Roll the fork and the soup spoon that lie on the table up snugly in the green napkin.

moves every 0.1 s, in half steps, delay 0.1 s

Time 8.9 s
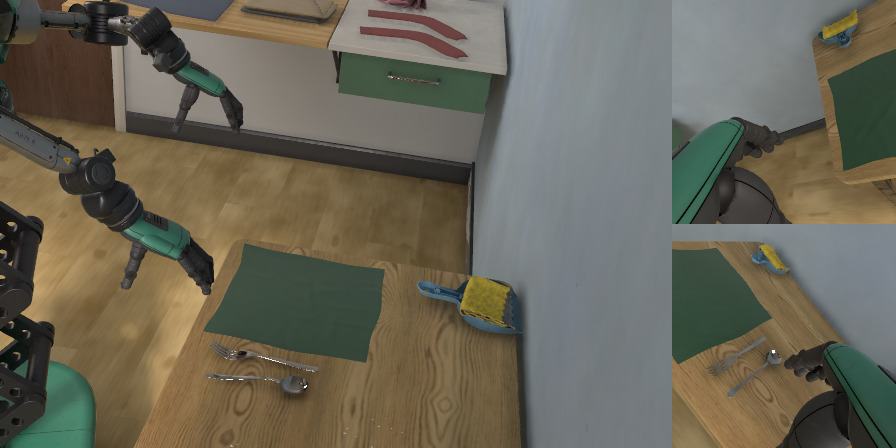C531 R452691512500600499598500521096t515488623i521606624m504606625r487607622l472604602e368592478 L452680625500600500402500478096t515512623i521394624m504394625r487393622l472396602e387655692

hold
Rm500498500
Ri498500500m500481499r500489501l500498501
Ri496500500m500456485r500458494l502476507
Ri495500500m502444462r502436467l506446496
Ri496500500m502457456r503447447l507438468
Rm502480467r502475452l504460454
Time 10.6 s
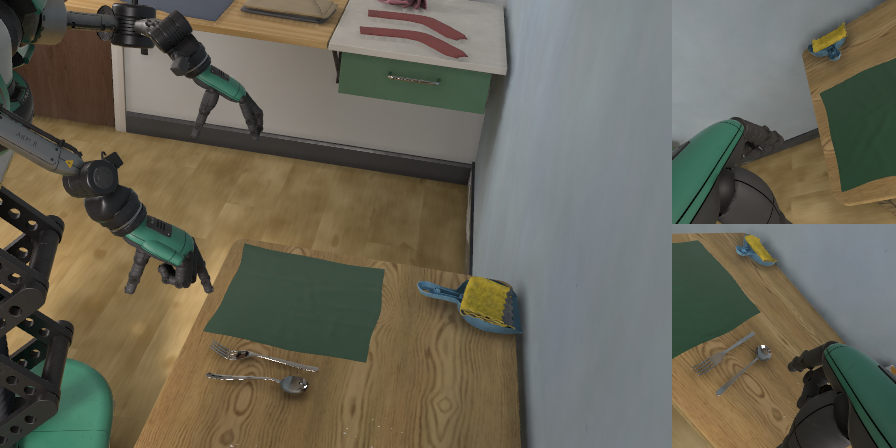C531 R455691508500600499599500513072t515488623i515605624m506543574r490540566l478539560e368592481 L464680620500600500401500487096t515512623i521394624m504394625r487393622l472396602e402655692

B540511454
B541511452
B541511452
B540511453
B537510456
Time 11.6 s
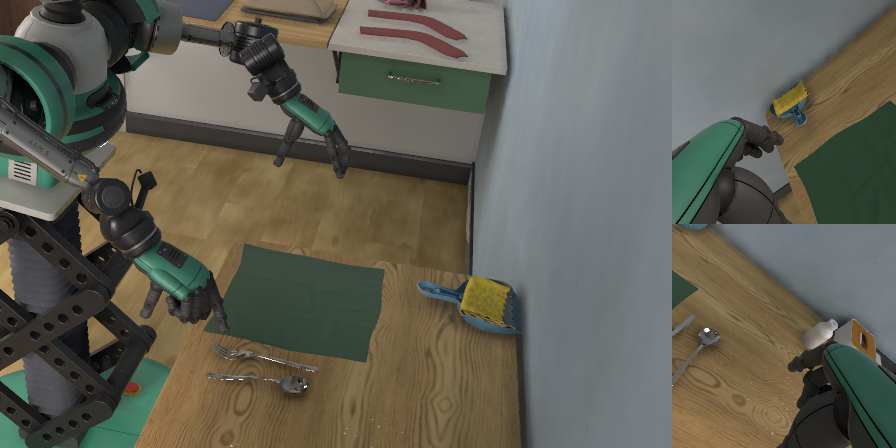C531 R463691490500600499599500483072t515488623i515605624m506543574r490540566l478539560e371592490 L505680595499600500401499516096t515512623i521394624m504394625r487393622l472396602e468655681

hold
hold
hold
hold
hold
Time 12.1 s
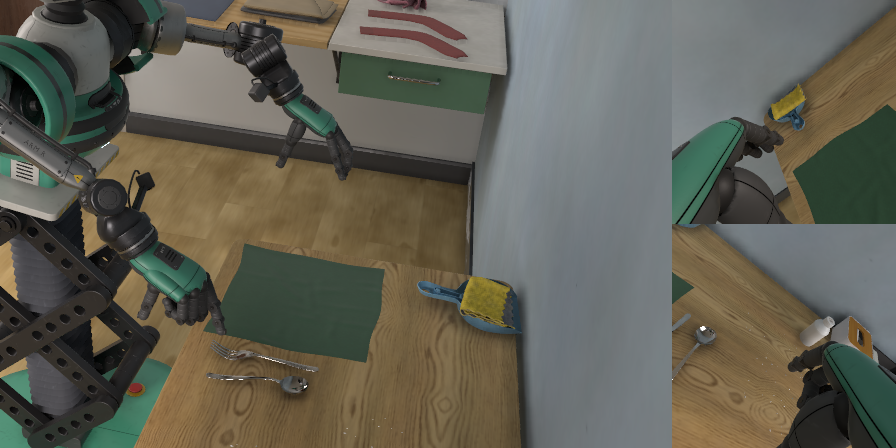C531 R462691489500600499598500482072t515488623i515605624m506543574r490540566l478539560e371592490 L505679594500600500402500517096t515512623i521394624m504394625r487393622l472396602e471655680

hold
hold
L498498500
hold
hold
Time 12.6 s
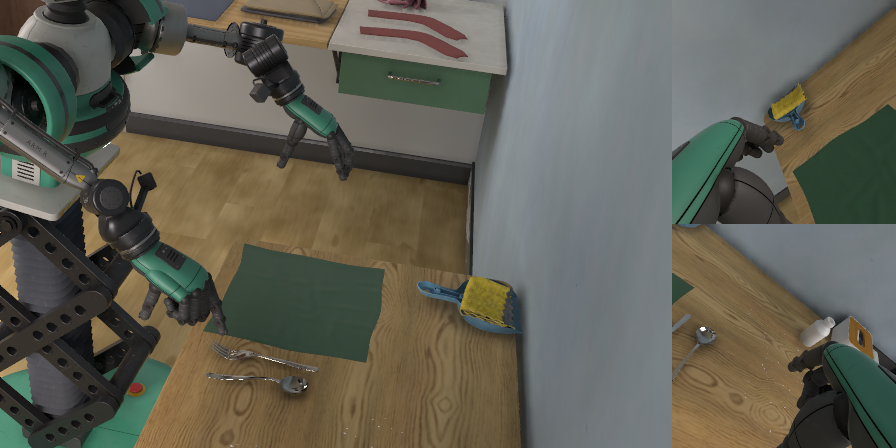C531 R463691489500600499598500482072t515488623i515605624m506543574r490540566l478539560e372592490 L506680594500600500402500517096t515512623i521394624m504394625r487393622l472396602e471655680

L504500519
L507500543
L512500573
L517498598
L520498611
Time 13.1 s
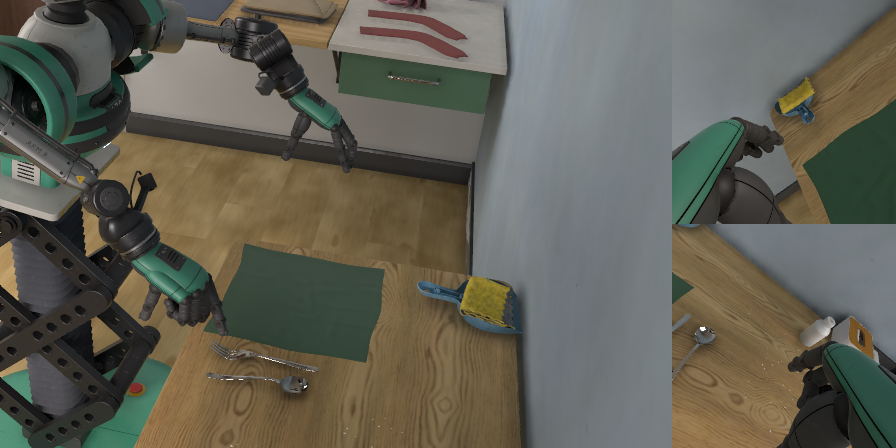C531 R463691489500600499598500482072t515488623i515605624m506543574r490540566l478539560e372592490 L508680605500600500402500517096t515512623i521394624m504394625r487393622l472396602e468655688

L521500616e432478593
L519500613e427472586
L519498605
L514500581
L510500556
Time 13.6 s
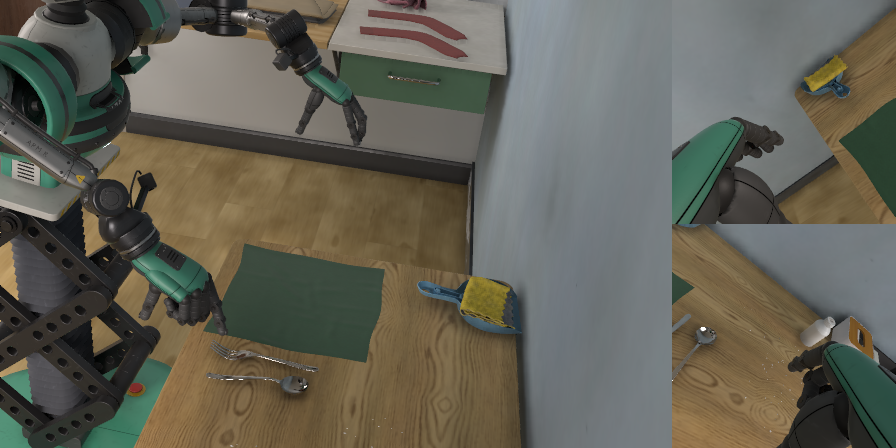C531 R463691489500600499598500482072t515488623i515605624m506543574r490540566l478539560e372592490 L512680632500600500402500518096t515512623i521394624m504394625r487393622l472396602e450650711

L506500528
hold
hold
hold
hold
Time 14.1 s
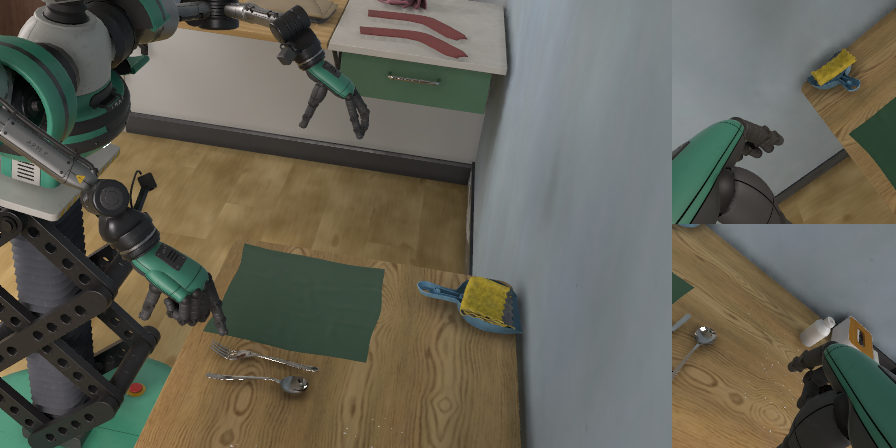C531 R463691489500600499598500482072t515488623i515605624m506543574r490540566l478539560e372592490 L514680639500600500402500518096t515512623i521394624m504394625r487393622l472396602e445648715

R501500496e499506494
R504504493498496502500e497516487
R505510487496494501500e494528480
R508514481496492501500e494538474
R511518478493488503500e493548468 L500498500
R511526478493484505500e494560464
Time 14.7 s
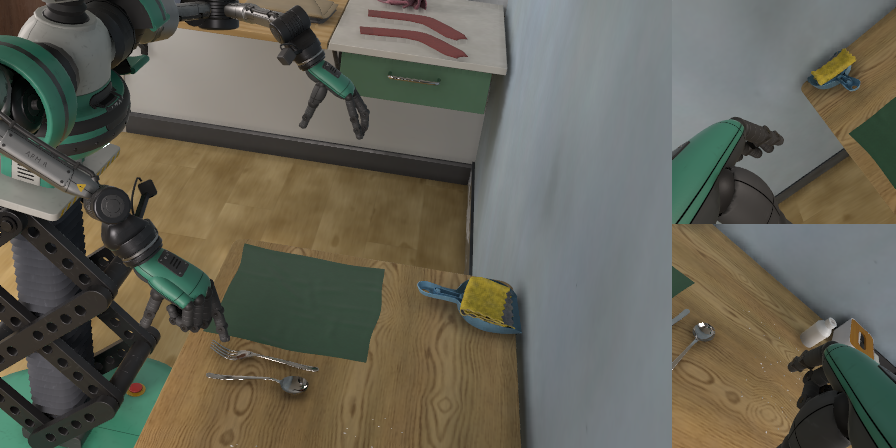C531 R464693486499600497599500485072t515488623i515605624m506543574r490540566l478539560e371597486 L514680639500600500402500517096t515512623i521394624m504394625r487393622l472396602e445648715

R513534480494482507500e499574461
R515542487494478509500e505586460
R517550496495472511500e508592463
R521554507497464512500e518600467
R522558519499458512500e529606474
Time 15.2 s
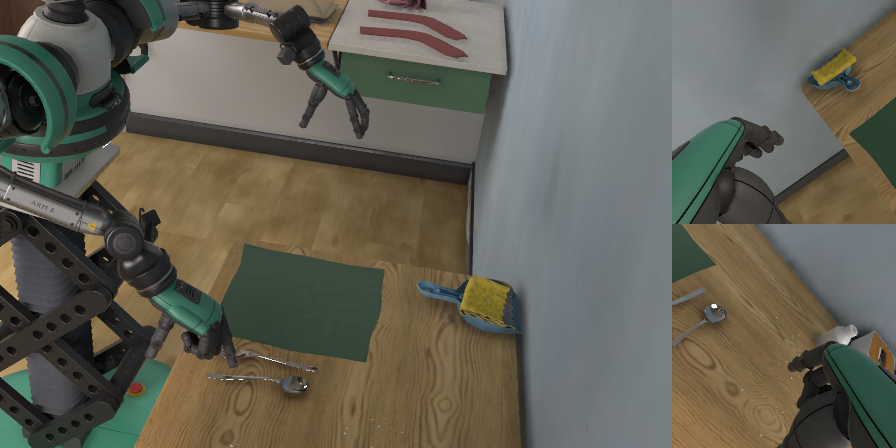C531 R467703482493599491600507505072t515488623i515605624m506543574r490540566l478539560e371618476 L514680639500600500402500517096t515512623i521394624m504394625r487393622l472396602e445648715

R525562534502454511500e535608479
R528564549504448511500
R532556565505442507500
R532554575507440506500
R534544584510438502500
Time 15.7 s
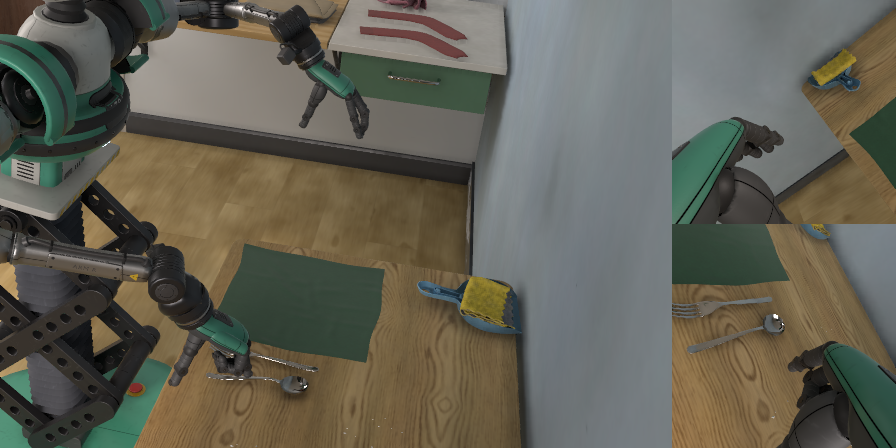C531 R474719493487599489586517548072t515488623i515605624m506543574r490540566l478539560e381645472 L514680639500600500402500517096t515512623i521394624m504394625r487393622l472396602e445648715

R533536590510436500500
R531528591511438496500
R527522588512442494500
R522514583512448492500e555542527
R520508574510454492500
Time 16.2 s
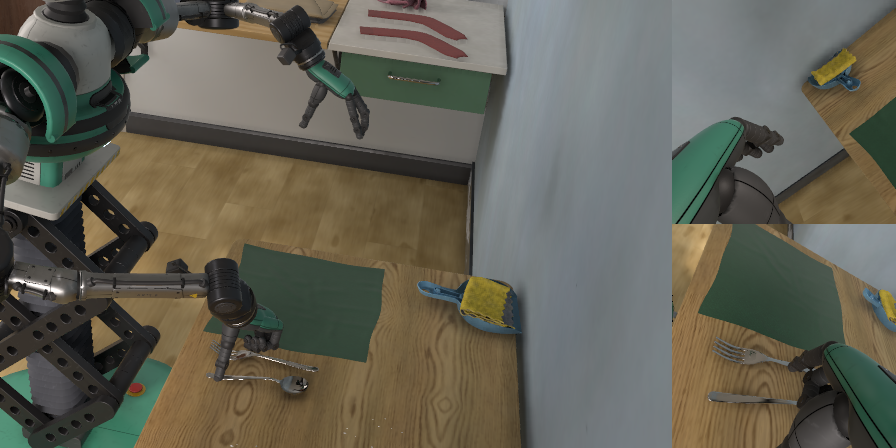C531 R483729516493599493547510588072t515488623i515605624m506543574r490540566l478539560e398667478 L514680639500600500402500517096t515512623i521394624m504394625r487393622l472396602e445648715

R516502563510460494500
R511500550508470494500
R507500534505480495500
R502500517504490499500
R501500506
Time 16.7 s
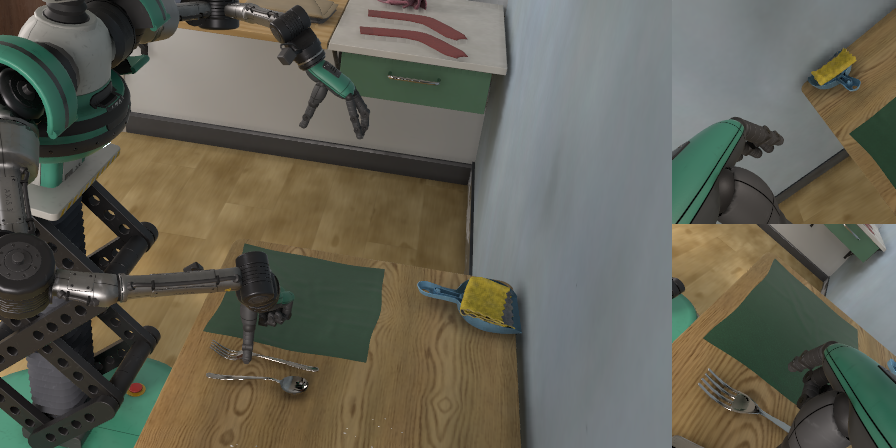C531 R487730532500600499516501599072t515488623i515605624m506543574r490540566l478539560e408673484 L514680639500600500402500517096t515512623i521394624m504394625r487393622l472396602e445648715

R500500500500500500500
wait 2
R500500500t500504501i500491502
R500502500t500509501i500486501
R500504500t500511501i500484497
R500506500t500512500i500488493
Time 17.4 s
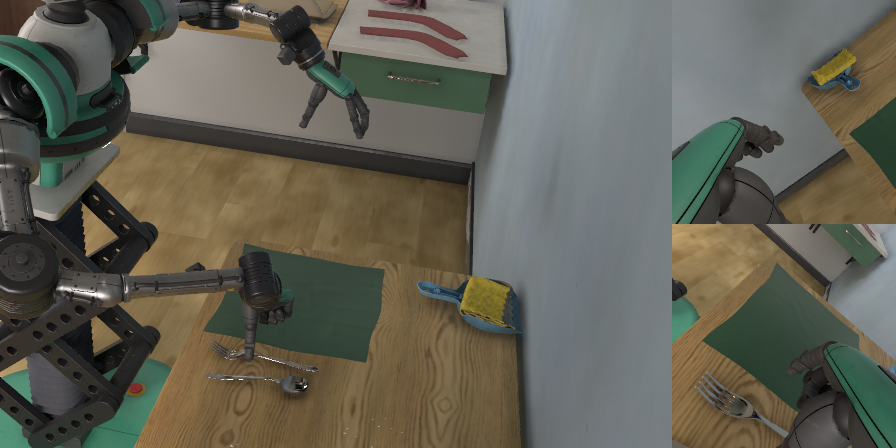C531 R487730533500600500514500599067t515490624i515601625m506543574r490540566l478539560e409674485 L514680639500600500402500517096t515512623i521394624m504394625r487393622l472396602e445648715

R500506500t500511495i500489485
R500504500t500512489i501489486
R500506500t501512483i501490489
R500508500500498498500t500510486i501490496
R500508500t501511492
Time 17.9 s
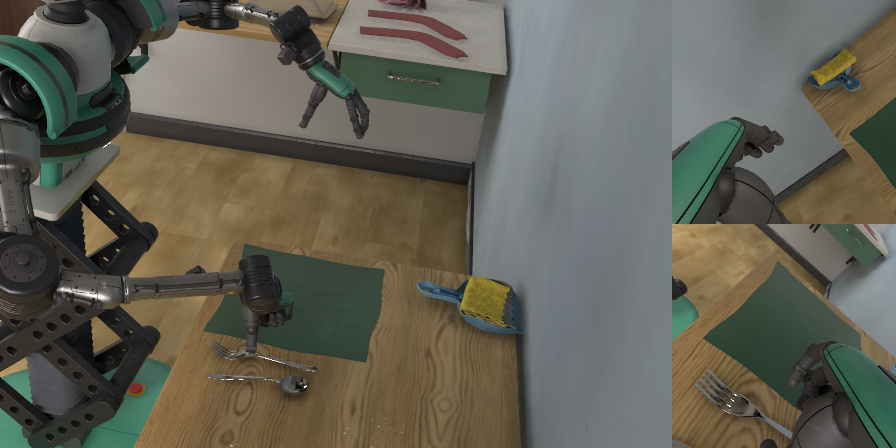C531 R488732532500600500514500599034t516511615i516576609m506543574r490540566l478539560e409674485 L514680639500600500402500517096t515512623i521394624m504394625r487393622l472396602e445648715

R500508502t501511497
R498510502t501505499i501496500
R498512500
R500510500t500499500i500497500
R500510500t500501500
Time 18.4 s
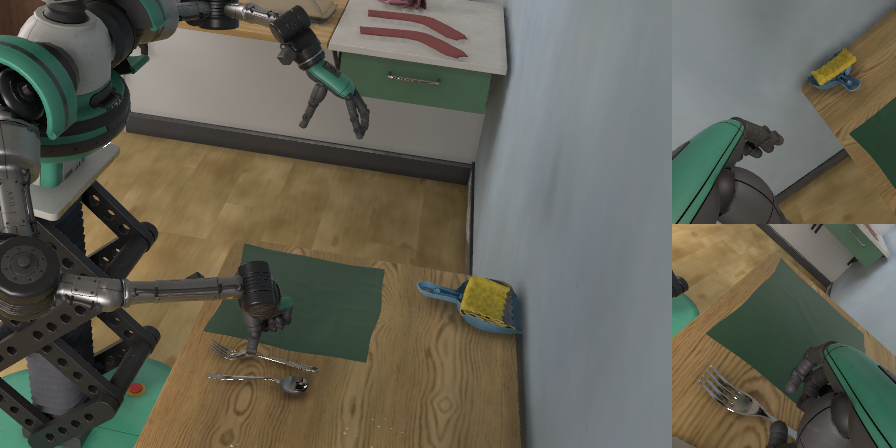C531 R487735532500600500514500599018t517523606i517568608m506543574r490540566l478539560e409675486 L514680639500600500402500517096t515512623i521394624m504394625r487393622l472396602e445648715

R500510500t500503500
R500508500t500504500
R500506500500498500500t500505499i501495498m500500499r500500499l501500499
R500504500t500501500i500499500m500500501r501500500
R500504500t500503499i500496499m501500500r500500499
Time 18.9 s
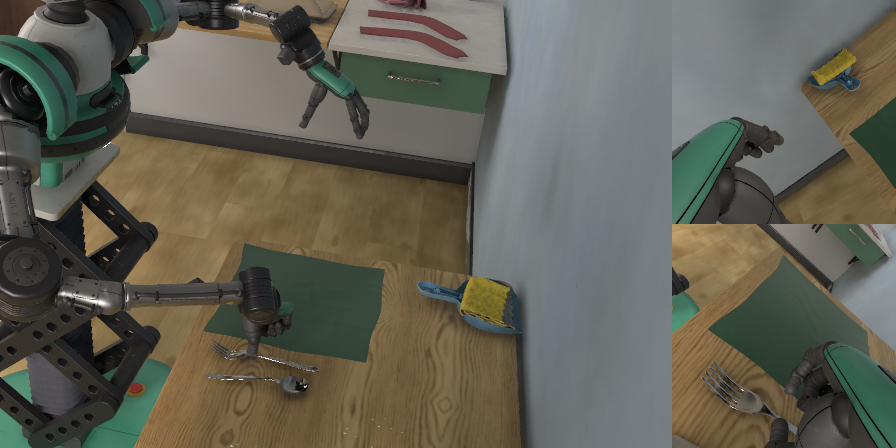C531 R487737533500600500513500599013t517526606i517566608m506543574r490540566l478539560e409676486 L514680639500600500402500517096t515512623i521394624m504394625r487393622l472396602e445648715

R500504500t500500501i499502501m500500501r500500501
R500504500
R500504500
R500502500t500499500i500501500
hold
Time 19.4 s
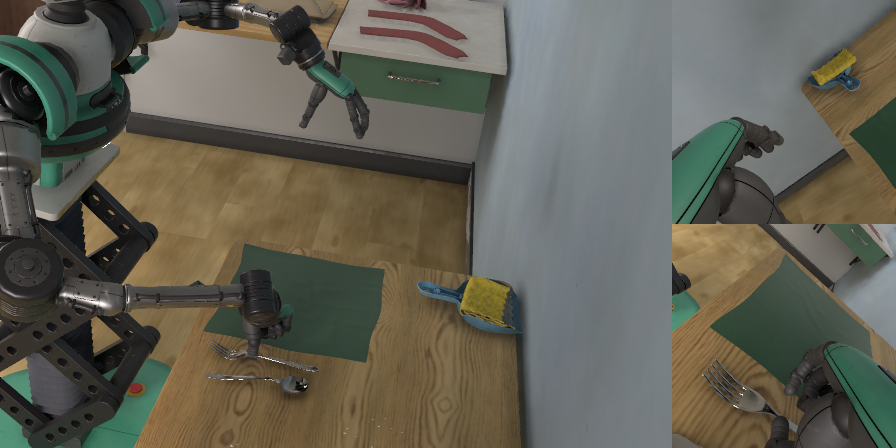C531 R488738533500600500513500599012t517528607i517566608m506543574r490540566l479539559e409677487 L514680639500600500402500517096t515512623i521394624m504394625r487393622l472396602e445648715

hold
R500502500t500502499i500498499r500500499
R500506500t501509497i501492497m500500498r500501498l500500499
R500508502500498500500t500502499i500498499m500501500r500500499l499500500
R502510502t501509497i501492497m500500498r500500498l500500499
R502510500t500497502i499503502m500500501r500500501l500500501
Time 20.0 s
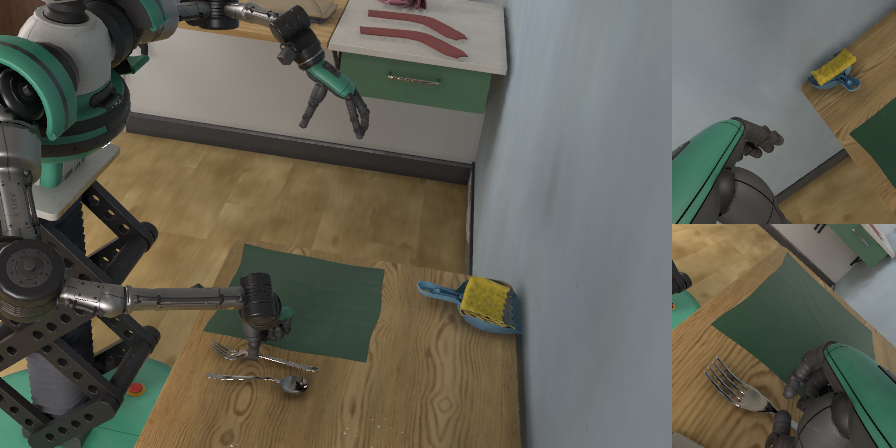C531 R488740533500600500512500599005t518533605i518562606m506543573r490540565l479539559e409677487 L514680639500600500402500517096t515512623i521394624m504394625r487393622l472396602e445648715

R500510500m500500501
R498510500i499504502
R500510500
R500510500
R500510500
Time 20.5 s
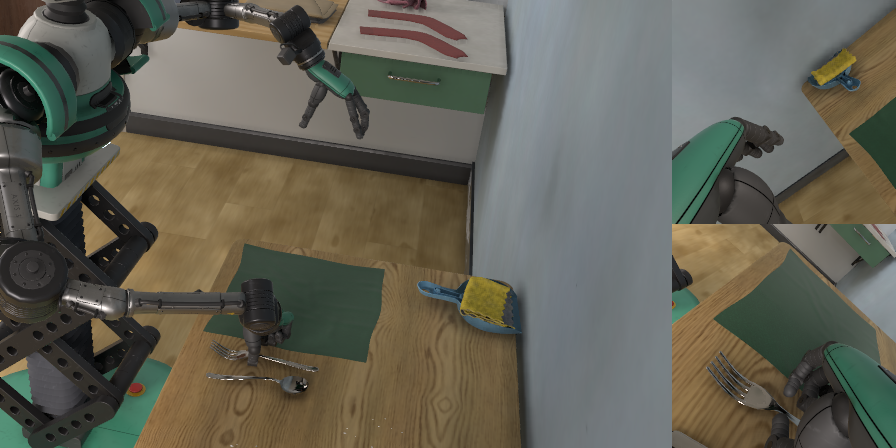C531 R488743533500600500512500599009t518530607i518564608m506543574r490540566l478539560e410678488 L514680639500600500402500517096t515512623i521394624m504394625r487393622l472396602e445648715

R498512500
R500510500
R500510500
R500510500
R498510502
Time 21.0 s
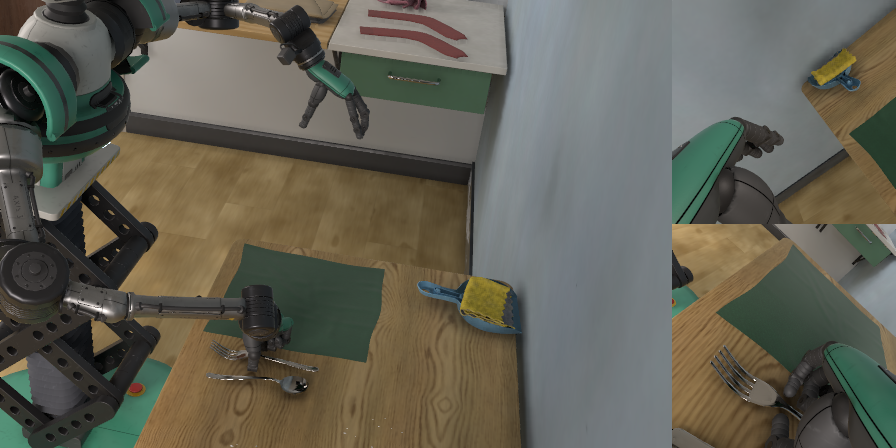C531 R488746533500600500512500599009t517530607i518564608m506543574r490540566l478539560e410679489 L514680639500600500402500517096t515512623i521394624m504394625r487393622l472396602e445648715

R500510500
R500510500
R500498500
Ri500501501
hold
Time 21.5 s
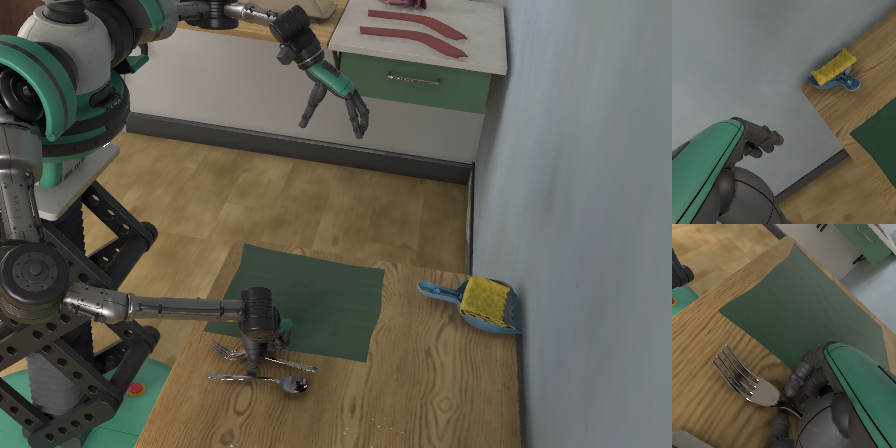C531 R488747533500600500512500599009t518530606i518564607m506543574r490540566l478539560e410680490 L513680639500600500402500517096t515512623i521394624m504394625r487393622l472396602e445648715

hold
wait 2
R502492500500496500500t500505500i500495500
R502486500500494502500
hold
R500496502500498500500t500502500i501495500
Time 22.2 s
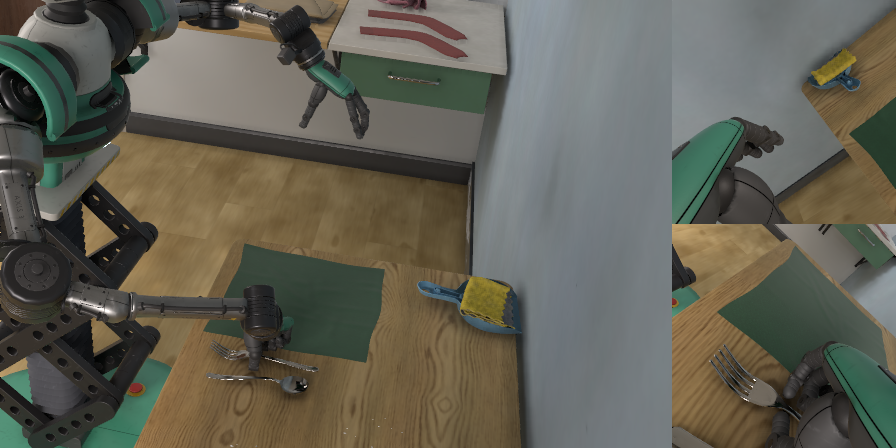C531 R488745533500600500510500600004t518533607i518561608m506543574r490540566l478539560e411679490 L514680639500600500402500517096t515512623i521394624m504394625r487393622l472396602e445648715

Ri501495500
R500500500t500501500i501495500
Rt500502500i500495500
Rt500503500i500495500
Rt500499499i500499499
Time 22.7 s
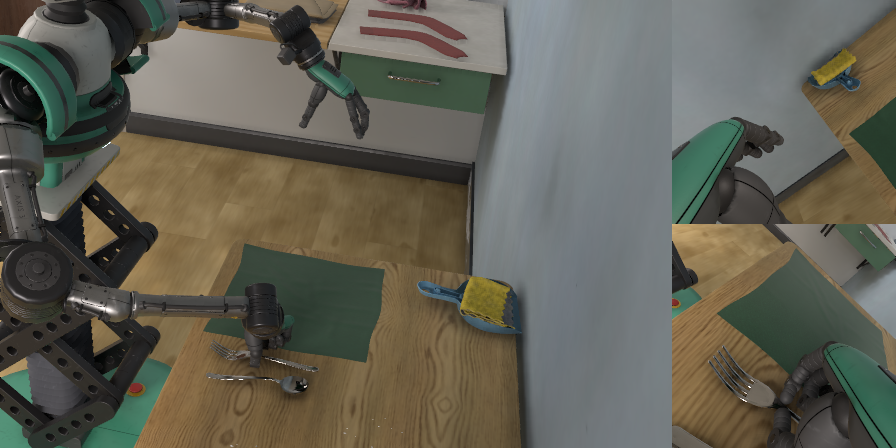C531 R488745533500600500509500600000t518536607i519555608m506543574r490540566l478539560e411679490 L514680639500600500402500517096t515512623i521394624m504394625r487393622l472396602e445648715

Rt500501498i500498498m500500499r500500499l501500499
Rt501502498m500500497r500500497l501500497
Rt501504499i501497499
Rm500500497r500500497
Rm500500497r500500497l500500497
R500496500m500500497
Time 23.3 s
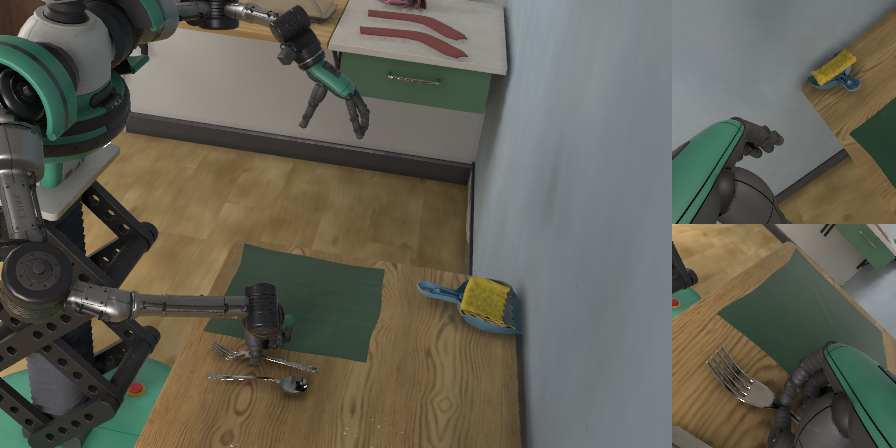C531 R488745533500600500509500600000t518536606i519553608m506543571r490540563l479539557e411679490 L514680639500600500402500517096t515512623i521394624m504394625r487393622l472396602e445648715

R500480500t500504498i500497498m500500497r500500497
R500460500m500500497r500501497l500501498
R502442502500502500500t500504498i500496498m500500497
R504434509500508500500
R515442532500530500500t500502499i501497499m500501499r499501499l500501499
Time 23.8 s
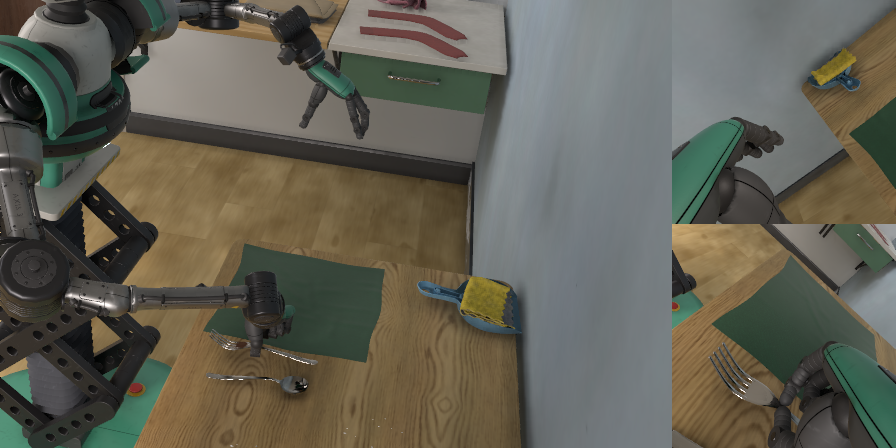C531 R488737533500600500509500600000t518537606i519553608m506544566r490541559l479540553e411677488 L514680639500600500402500517096t515512623i521394624m504394625r487393622l472396602e445648715

R527458560500554500500m500501501r500501500l500501500
R537476580500570500500r500501501l500500501
R542490587500576500500t500503499i500496498m500500501
R541498591500580500500
R543498592500582498500t500504498m500500499r500500499l500500499
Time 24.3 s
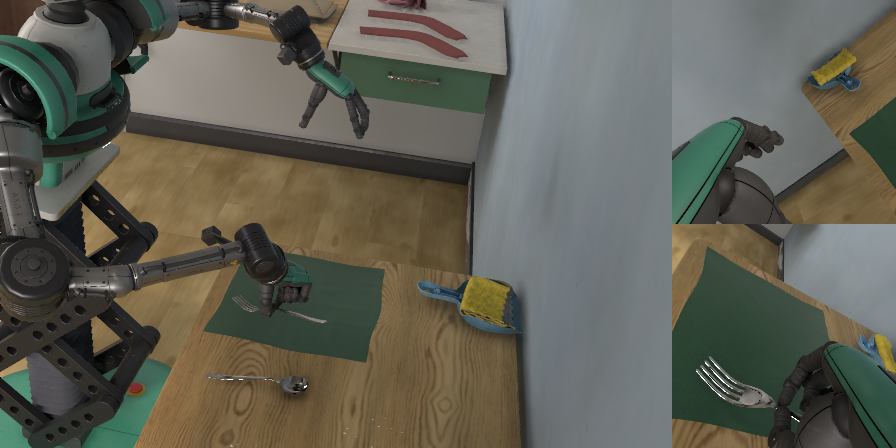C531 R496728549499600499554501584000t518537606i519553608m506544566r490542559l478540554e412678489 L514680639500600500402500517096t515512623i521394624m504394625r487393622l472396602e445648715

R543496592500582498500i501495497
R543496592500580498500l500501499
R543498590500580498500m500500499r500501499
R540504585500578498500
R529522564498558498500
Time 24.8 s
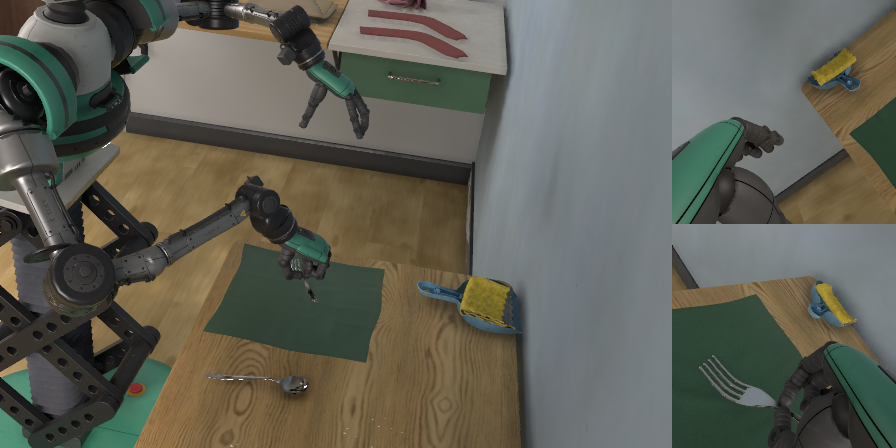C531 R507728572499600500597501526000t518537606i519553609m506544565r490542558l478541553e423689507 L514680639500600500402500517096t515512623i521394624m504394625r487393622l472396602e445648715

R516544538498536500500
R507554516t500503499i501496497e504512530
R501554506e495508511
R500548500i501495497e493508505
R498540502t500502499i501496498r500499500l501500500
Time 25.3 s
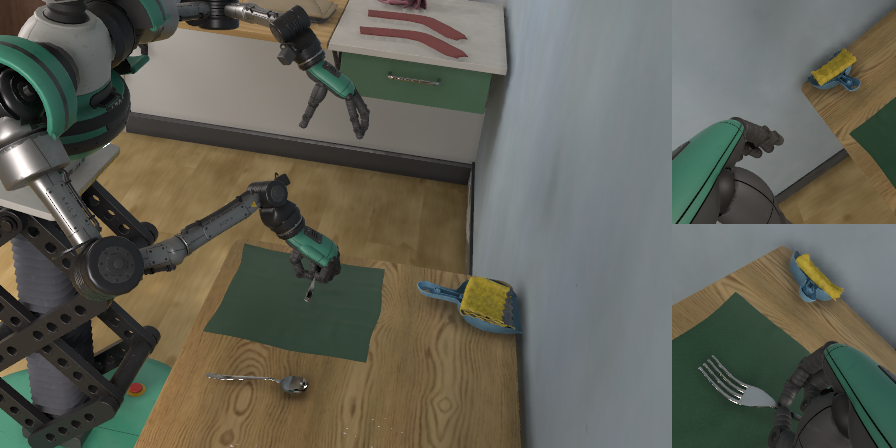C531 R511738582499600500600501496000t518537606i519553608m506544565r490543558l478541553e427694522 L514680639500600500402500517096t515512623i521394624m504394625r487393622l472396602e445648715

R498524500i501497498m500500502r500499501l501499501
Rr500499502
Rm500500502
Rm500500502l500500501
R500500500500502500500
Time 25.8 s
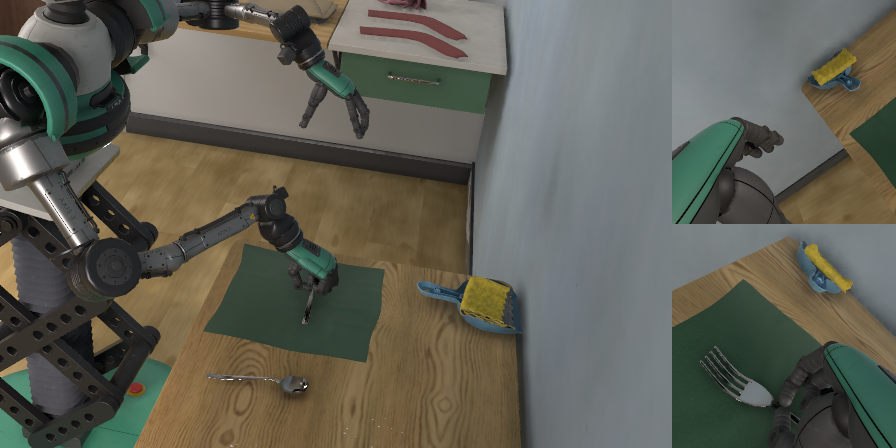C531 R511744582500600500600500497000t518536607i520552608m506544567r490542559l479540554e426696522 L514680639500600500402500517096t515512623i521394624m504394625r487393622l472396602e445648715

Ri500498499
R500498500500500500500t500501500i500499500m500500499
R500498500t500499500i500501500l500500499
Rt500498500i500502500
Rt500497500i500503500
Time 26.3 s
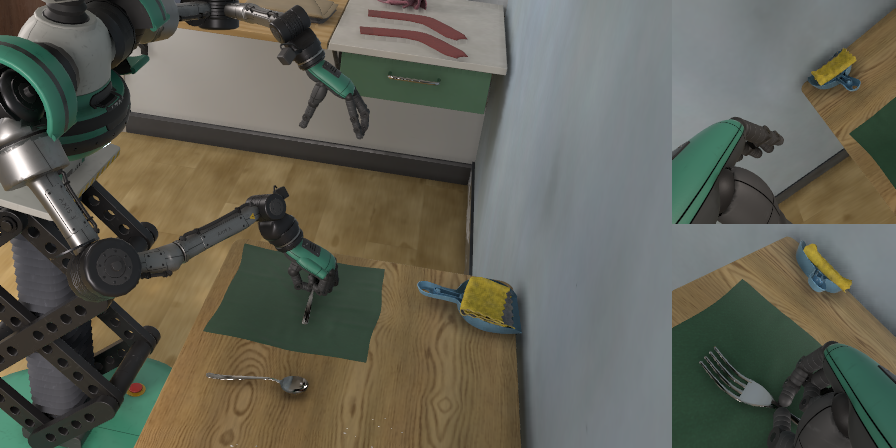C531 R511744582500600500600500496000t518535607i520553608m506544567r490542560l478540554e426696522 L514680639500600500402500517096t515512623i521394624m504394625r487393622l472396602e445648715

Rt500496500i499506500m500500501r500500501l500500501
Rt500492500i499511500m500499504r500500502l501499503
Rt499492501i498511500m500499505l501498503
Rt500496500m500500505r500500502l501498503
Rm500500504r499500502l500499502
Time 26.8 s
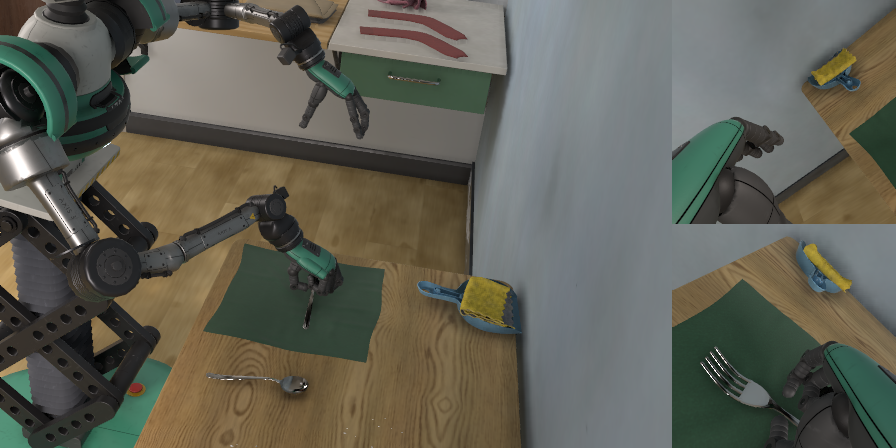C531 R511744582500600500600500496010t518528607i518563608m506543570r490542561l479539556e426696522 L514680639500600500402500517096t515512623i521394624m504394625r487393622l472396602e445648715

Rt500501499l500500502
Rr500500502
R500496500r500500502l500500501
R498478500l500500501
R498456491500496500500r500499501
R492444463500476500500r500499501
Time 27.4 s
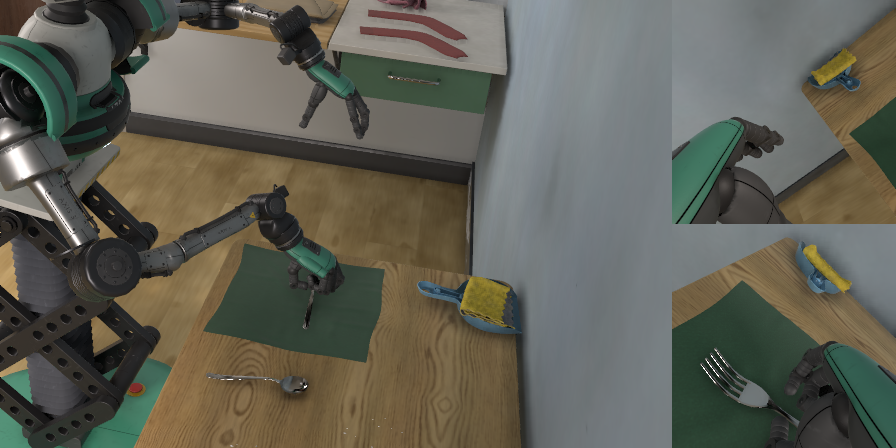C531 R511742582500600500600500496012t517527607i517566608m506543574r490541565l479538559e426695522 L514680639500600500402500517096t515512623i521394624m504394625r487393622l472396602e445648715

R485444429500454500500
R476466396500434500500
R471490376500422500500
R468502372500418500500
R469502376502420500500e461428417
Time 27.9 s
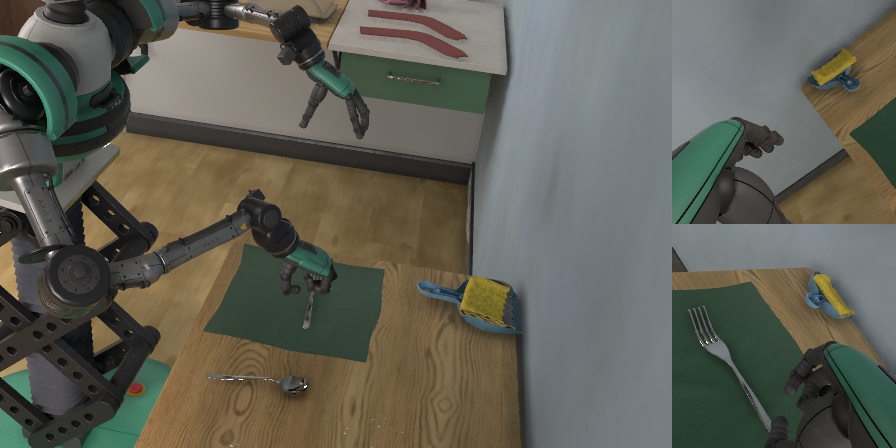C531 R506732562500600499592501540012t517527606i517566608m506543574r490540566l478538559e418686500 L514680639500600500402500517096t515512623i521394624m504394625r487393622l472396602e445648715

R472502379502422500500e474438443
R476502380502424500500
R476506382502426500500
R473516383502426500500
R478528407502440500500
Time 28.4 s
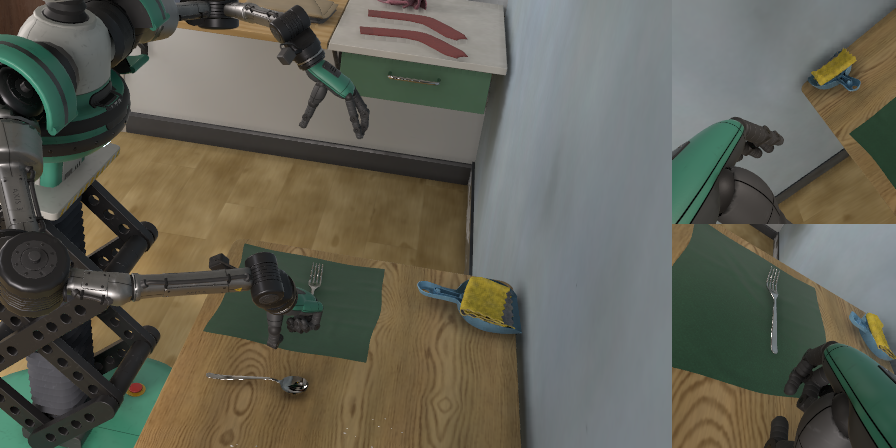C531 R499733530500600499544500590012t517527606i517566608m506543574r490540566l478538559e412673486 L514680639500600500402500517096t515512623i521394624m504394625r487393622l472396602e445648715

R486540445500464502500
R493538478500484502500
hold
hold
hold
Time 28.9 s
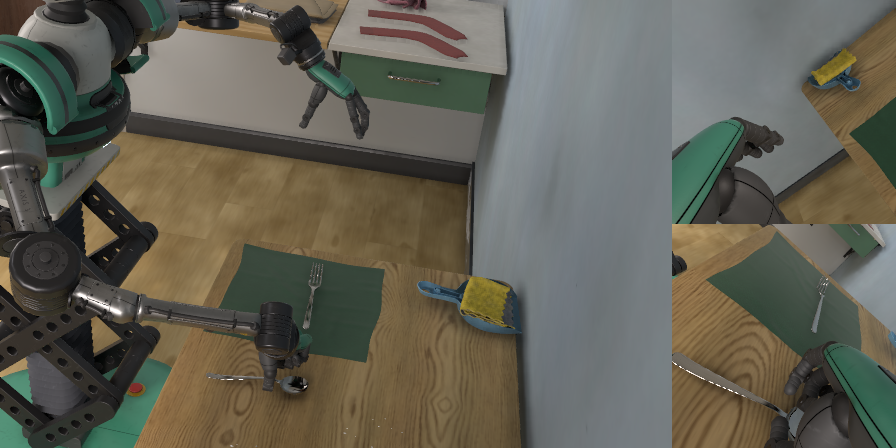C531 R496740517500600501516499599012t517527606i517566608m506543574r490540566l478538559e415675489 L514680639500600500402500517096t515512623i521394624m504394625r487393622l472396602e445648715

hold
R500516498498496500500t500505500i501494500
R502528498498494500500
R502520500
R500506500500498500500i500494500
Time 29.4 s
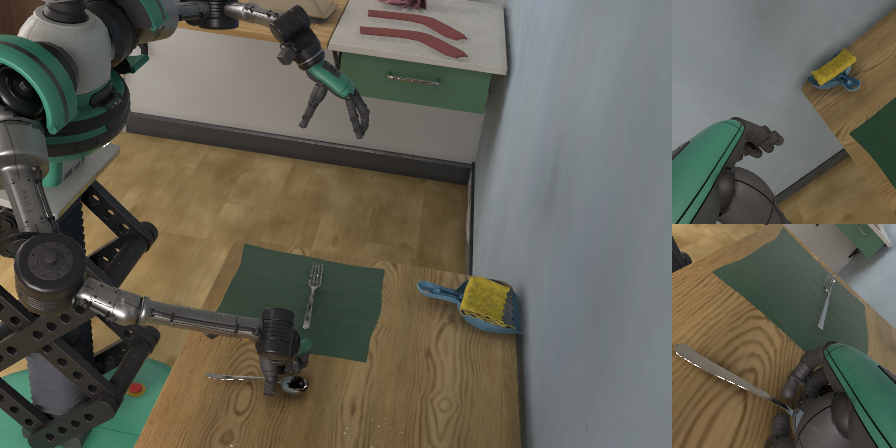C531 R496743516500600500513500599007t517531607i518562608m506543574r490540566l478538559e416676490 L514680639500600500402500517096t515512623i521394624m504394625r487393622l472396602e445648715

R500500500t500501500i500494500
Rt500502500
Rt500503500i501494499
Rt500504500i501495499
Rt500504500
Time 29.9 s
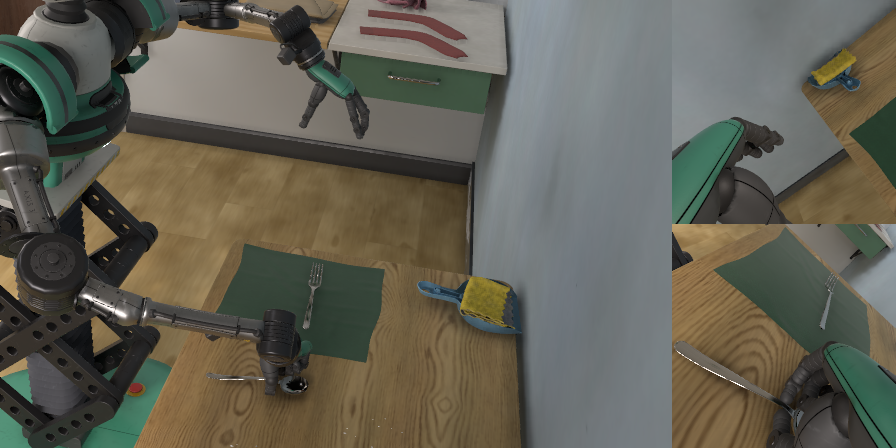C531 R496744516500600500512500599000t517534607i519554608m506543574r490540566l478538559e417676490 L514680639500600500402500517096t515512623i521394624m504394625r487393622l472396602e445648715

Rt500499499i500499499
Rt500501498i500497498m500500499r500500499l501501499
Rt501503497m500500497r500500497l501501497
Ri501496498
Rm500500497r500500497
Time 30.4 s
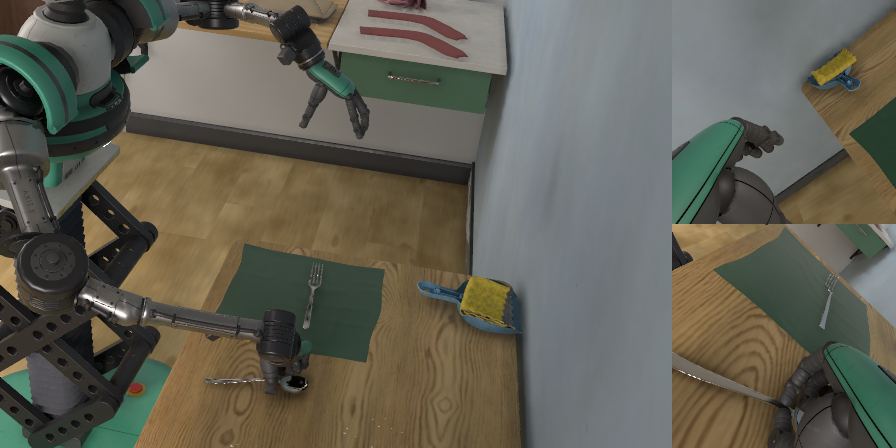C531 R496744516500600500513500599000t518535606i519552607m507543572r490541564l479539557e417676490 L514680639500600500402500517096t515512623i521394624m504394625r487393622l472396602e445648715

Rt500503499m500500497r500500497l500500498
Rm500500497l500500498
R500496500m500500497r500500497l500500498
R500478500m500500497r500501497l500501498
R500456500
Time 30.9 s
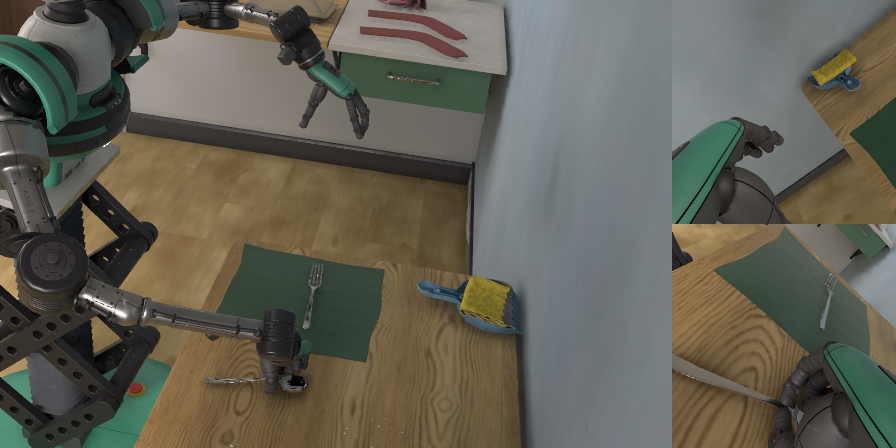C531 R496743516500600500513500599000t517536606i520552607m507543568r490540560l479540554e417676490 L514680639500600500402500517096t515512623i521394624m504394625r487393622l472396602e445648715

R500438502500502500500m500501497
R501430513500510500500
R507442541500536500500t501504499r500501499l500501499e477478474
R511462570500562500500
R513480587500574500500
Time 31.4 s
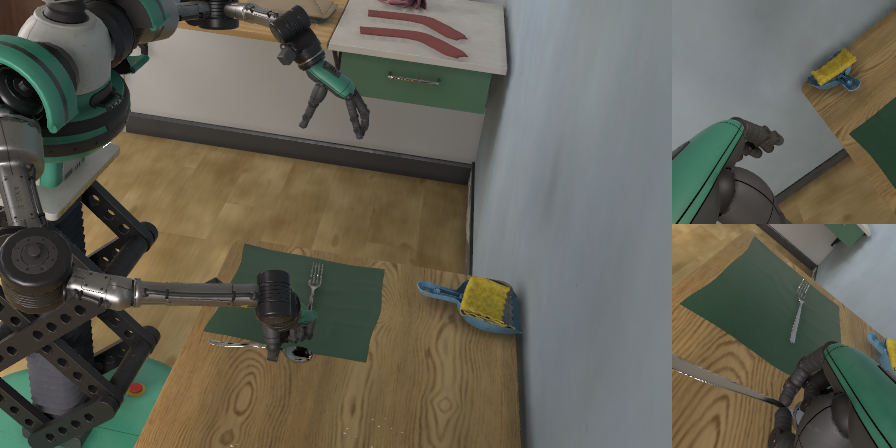C531 R497729522500600499530501595000t517536606i520552607m507544564r490542558l478541553e413671486 L514680639500600500402500517096t515512623i521394624m504394625r487393622l472396602e445648715

R514490593500578500500
R513496595502580500500e493532515
R513496595502580498500e500560537
R515494596502582498500e515570553
R517494596500584498500
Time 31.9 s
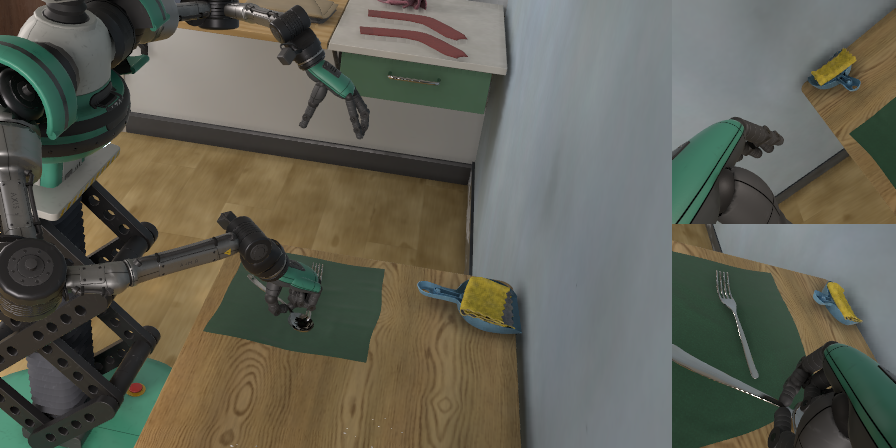C531 R501727547499600500585501553000t518536606i519552608m507544564r490542558l478541552e410677487 L514680639500600500402500517096t515512623i521394624m504394625r487393622l472396602e445648715

R519496597500586498500
R517496596500586498500
R513512579498570500500
R508536557498548500500
R504552530498526500500
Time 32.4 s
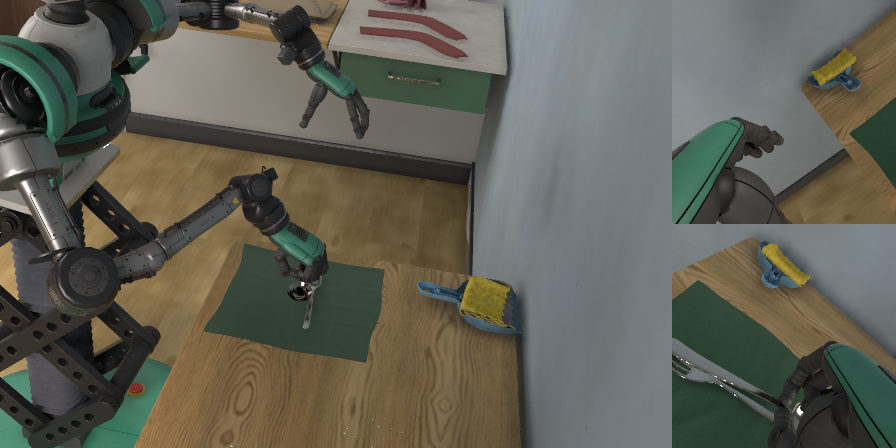C531 R505728570500600501599500486000t518536606i519552608m507544564r490542558l478541552e421693510 L514680639500600500402500517096t515512623i521394624m504394625r487393622l472396602e445648715

R500556510
R500552502500502500500
R498546500
R500528500
Re500496498
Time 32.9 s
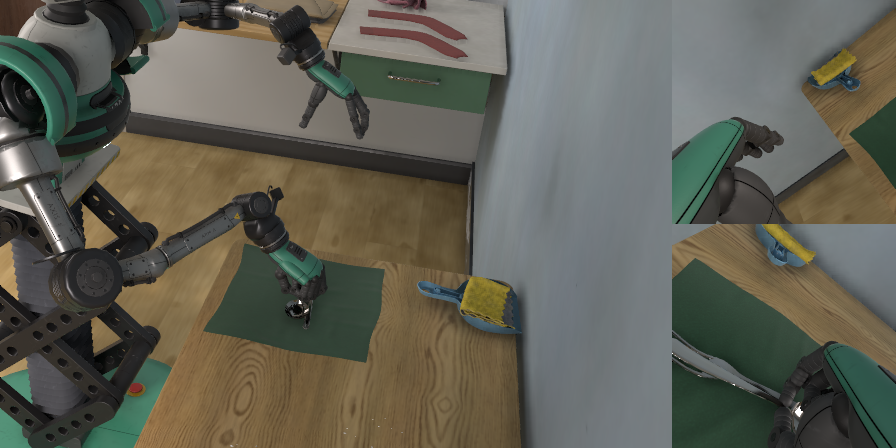C531 R505740572500600500598500478000t518536606i519552608m507544564r490542558l478541552e420697517 L514680639500600500402500517096t515512623i521394624m504394625r487393622l472396602e445648715

hold
R498498500
R498500500t500503499
Rt500501499i500499499
Rt500499500i500501500
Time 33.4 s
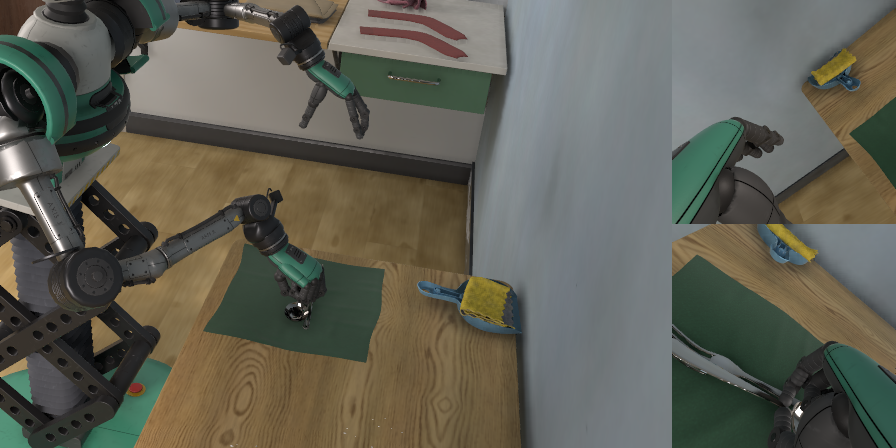C531 R505742572500600500598500478000t518536606i519552608m507544564r490542558l478541552e420697517 L514680639500600500402500517096t515512623i521394624m504394625r487393622l472396602e445648715

Rt500499500
Rt500498500i500502500
Rt500498500i500502500
Rt500494500i499508500m500499503r500500502l500500502
Rt499491501i498512500m500499506r500497503
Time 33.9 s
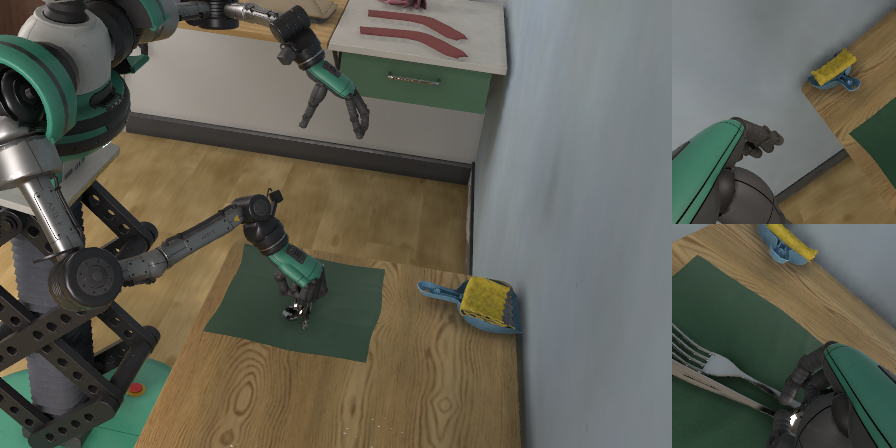C531 R505742572500600500598500478001t517533606i519555608m507544564r490542558l478541552e420697517 L514680639500600500402500517096t515512623i521394624m504394625r487393622l472396602e445648715

Rt500494501m500500506r500498506l501497504
Rt500498500m500500506r500499505l500499503
Rr500500504l500500503
Ri500501500m500500503l500500503
Rr500500502l500500502
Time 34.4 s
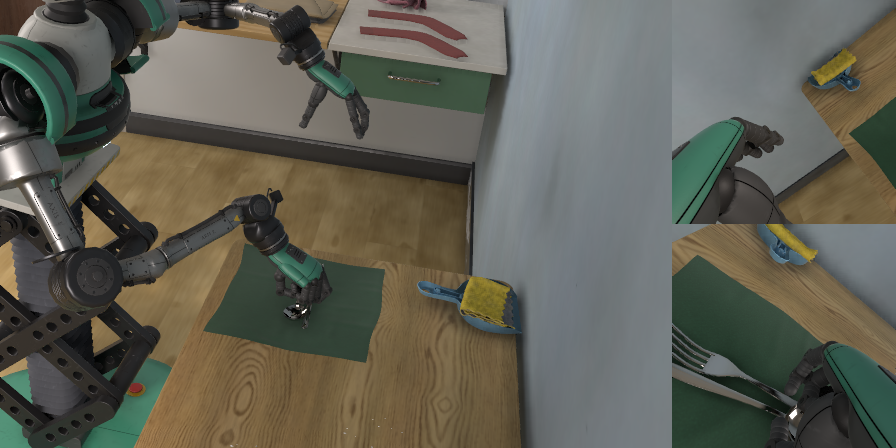C531 R505742572500600500598500478013t517527607i517566608m507543573r490540564l478540557e420697517 L514680639500600500402500517096t515512623i521394624m504394625r487393622l472396602e445648715

R500488500
R500472500l501500501
R504452499l501499501
R509438498
R513438499
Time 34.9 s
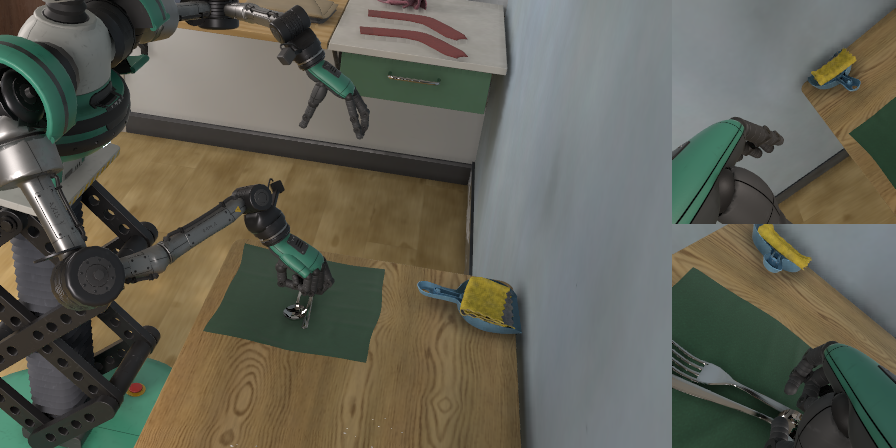C531 R506735572500600500598500478013t517527606i517567608m507544574r490540566l479539559e421696516 L514680639500600500402500517096t515512623i521394624m504394625r487393622l472396602e445648715

R513448497
R511468498
R504488499
hold
hold
